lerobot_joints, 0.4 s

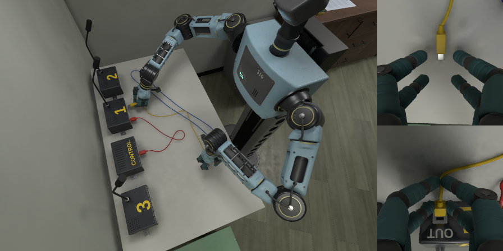R joints 57 55 -75 96 51 -60 -43, 563 -266 30, 43 1 -90, 0 100 1, 0, tips 18 -7 131, 19 8 131, -19 13 130, -19 -13 130. L joints 44 53 -68 129 58 -99 72, 338 181 49, 0 9 -100, -100 -4 0, 31, tips 19 23 131, 19 -23 131, -19 -23 131, -19 24 131. Torso joints 700. Base. Camera 548 380 903, -20 -43 -88, -93 36 3
{"right_j1.pos": 56.5, "right_j2.pos": 54.7, "right_j3.pos": -75.1, "right_j4.pos": 96.5, "right_j5.pos": 51.3, "right_j6.pos": -60.4, "right_j7.pos": -42.5, "right_grip.pos": 0, "right_thumb_x.pos": 18.2, "right_thumb_y.pos": -6.7, "right_thumb_z.pos": 131.4, "right_index_x.pos": 18.6, "right_index_y.pos": 8.3, "right_index_z.pos": 131.2, "right_middle_x.pos": -18.6, "right_middle_y.pos": 12.5, "right_middle_z.pos": 130.3, "right_ring_x.pos": -18.6, "right_ring_y.pos": -12.9, "right_ring_z.pos": 129.8, "left_j1.pos": 44.3, "left_j2.pos": 52.9, "left_j3.pos": -67.7, "left_j4.pos": 129.2, "left_j5.pos": 58.0, "left_j6.pos": -98.8, "left_j7.pos": 72.2, "left_grip.pos": 27, "left_thumb_x.pos": 18.9, "left_thumb_y.pos": 23.3, "left_thumb_z.pos": 131.0, "left_index_x.pos": 18.6, "left_index_y.pos": -23.5, "left_index_z.pos": 130.9, "left_middle_x.pos": -18.6, "left_middle_y.pos": -23.2, "left_middle_z.pos": 131.1, "left_ring_x.pos": -18.6, "left_ring_y.pos": 23.6, "left_ring_z.pos": 131.3, "t1.pos": 700.3, "forward.pos": 0.0, "left.pos": 0.0, "turn_left.pos": 0.0}

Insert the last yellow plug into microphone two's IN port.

{"right_j1.pos": 57.6, "right_j2.pos": 51.6, "right_j3.pos": -74.7, "right_j4.pos": 91.2, "right_j5.pos": 52.4, "right_j6.pos": -60.0, "right_j7.pos": -45.2, "right_grip.pos": 0, "right_thumb_x.pos": 19.1, "right_thumb_y.pos": 36.6, "right_thumb_z.pos": 90.7, "right_index_x.pos": 18.6, "right_index_y.pos": -41.7, "right_index_z.pos": 66.6, "right_middle_x.pos": -18.6, "right_middle_y.pos": -38.2, "right_middle_z.pos": 72.6, "right_ring_x.pos": -18.6, "right_ring_y.pos": 36.6, "right_ring_z.pos": 74.2, "left_j1.pos": 44.3, "left_j2.pos": 52.8, "left_j3.pos": -67.7, "left_j4.pos": 129.0, "left_j5.pos": 58.1, "left_j6.pos": -98.8, "left_j7.pos": 72.0, "left_grip.pos": 27, "left_thumb_x.pos": 19.0, "left_thumb_y.pos": 23.2, "left_thumb_z.pos": 131.0, "left_index_x.pos": 18.6, "left_index_y.pos": -23.4, "left_index_z.pos": 131.0, "left_middle_x.pos": -18.6, "left_middle_y.pos": -23.2, "left_middle_z.pos": 131.1, "left_ring_x.pos": -18.6, "left_ring_y.pos": 23.6, "left_ring_z.pos": 131.3, "t1.pos": 700.3, "forward.pos": -0.1, "left.pos": 0.0, "turn_left.pos": 0.0}
